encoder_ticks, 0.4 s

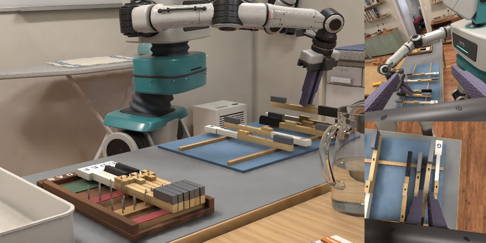R joints 94 5 -103 45 -62 92 -116, 531 -42 99, -29 14 -95, 43 90 0, 12. L joints 73 51 -16 87 -43 106 -42, 382 221 466, -12 -92 -38, -97 18 -13, 128. Torso joints 313. Base. Camera 970 -1731 423, -45 87 -22, 89 45 -3
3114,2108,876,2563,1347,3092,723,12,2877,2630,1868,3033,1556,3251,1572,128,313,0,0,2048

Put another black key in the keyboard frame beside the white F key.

3202,2315,862,2794,1394,3057,912,0,2878,2629,1867,3033,1555,3251,1573,128,312,0,0,2048
